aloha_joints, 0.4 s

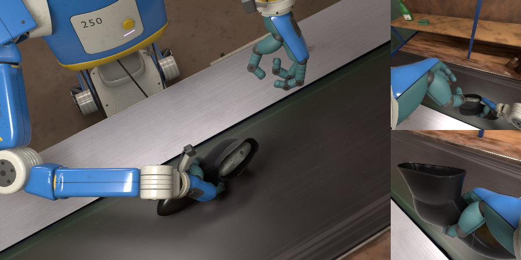R joints 56 31 -57 92 77 -66 60, 497 84 59, -59 41 -69, 81 33 -49, 59, tips 16 11 124, 20 86 125, 4 86 125. L joints 67 80 -21 122 89 -100 115, 496 216 409, 18 -57 -80, -69 -66 30, 10, tips 17 -29 106, 18 -64 107, 6 -43 75. Torso joints 421. Camera 831 -36 1150, -38 12 -92, 41 91 -6
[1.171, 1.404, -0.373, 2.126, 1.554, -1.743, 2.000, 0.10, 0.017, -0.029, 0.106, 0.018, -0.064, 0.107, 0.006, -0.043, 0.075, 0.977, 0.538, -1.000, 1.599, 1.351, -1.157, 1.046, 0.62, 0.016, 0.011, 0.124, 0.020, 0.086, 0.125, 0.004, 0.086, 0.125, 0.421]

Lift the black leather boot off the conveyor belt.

[1.172, 1.392, -0.382, 2.135, 1.545, -1.740, 2.033, 0.10, 0.017, -0.029, 0.106, 0.017, -0.064, 0.108, 0.006, -0.043, 0.075, 0.993, 0.532, -0.980, 1.571, 1.425, -1.270, 1.284, 0.46, 0.020, 0.046, 0.116, 0.020, 0.062, 0.122, 0.005, 0.072, 0.123, 0.422]
